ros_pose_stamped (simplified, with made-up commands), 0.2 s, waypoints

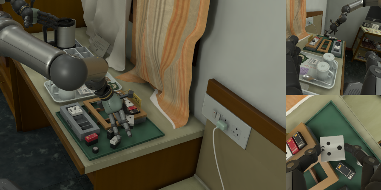R 432 -507 87, 48 -31 -82, -75 -63 -20, 40, tips 0 -32 144, 23 104 128, 0 26 146, -23 104 128. L 511 106 284, -19 -98 -7, -98 18 10, 126, tips 0 76 145, 23 -74 147, 0 -74 147, -23 -74 147. Camera -506 -1253 927, 69 50 -52, 62 -78 8
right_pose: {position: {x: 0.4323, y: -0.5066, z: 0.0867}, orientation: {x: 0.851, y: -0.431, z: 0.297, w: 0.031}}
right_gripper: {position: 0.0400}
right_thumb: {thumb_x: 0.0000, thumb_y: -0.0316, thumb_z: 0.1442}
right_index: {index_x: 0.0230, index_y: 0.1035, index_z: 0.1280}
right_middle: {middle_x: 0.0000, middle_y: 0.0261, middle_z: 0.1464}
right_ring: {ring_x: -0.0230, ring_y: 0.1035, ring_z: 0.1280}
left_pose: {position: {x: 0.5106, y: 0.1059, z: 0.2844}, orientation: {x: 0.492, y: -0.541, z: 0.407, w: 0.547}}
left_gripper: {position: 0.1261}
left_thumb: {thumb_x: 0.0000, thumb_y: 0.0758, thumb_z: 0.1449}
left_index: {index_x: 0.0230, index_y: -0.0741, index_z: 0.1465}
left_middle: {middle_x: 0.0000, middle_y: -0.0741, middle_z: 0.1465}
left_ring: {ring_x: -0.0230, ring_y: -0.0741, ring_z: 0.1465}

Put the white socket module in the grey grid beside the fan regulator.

right_pose: {position: {x: 0.4262, y: -0.4950, z: 0.1109}, orientation: {x: 0.783, y: -0.547, z: 0.295, w: -0.032}}
right_gripper: {position: 0.0258}
right_thumb: {thumb_x: 0.0000, thumb_y: 0.0004, thumb_z: 0.1322}
right_index: {index_x: 0.0230, index_y: 0.1038, index_z: 0.1277}
right_middle: {middle_x: 0.0000, middle_y: -0.0209, middle_z: 0.1188}
right_ring: {ring_x: -0.0230, ring_y: 0.1038, ring_z: 0.1277}
left_pose: {position: {x: 0.5110, y: 0.1060, z: 0.2841}, orientation: {x: 0.492, y: -0.541, z: 0.408, w: 0.547}}
